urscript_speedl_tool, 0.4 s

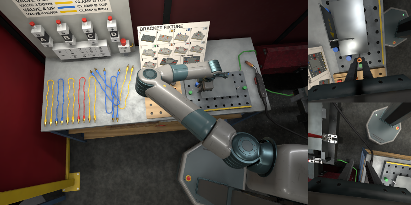R 819 1038 343, 0 100 0, -99 0 -11, 46. L 292 1111 432, 0 100 0, 10 0 -100, 17. Base. Camera 1199, 1 96 29, 100 -2 0

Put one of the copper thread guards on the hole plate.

speedl(in_tool([0.000, 0.000, 0.000, 0.00, 0.00, 0.00]), a=5) # right
rq_move(163) # right
speedl(in_tool([0.002, -0.001, 0.095, 0.00, 0.00, 0.00]), a=5) # left
rq_move(255) # left
set_base([0.000, 0.000, 0.000])
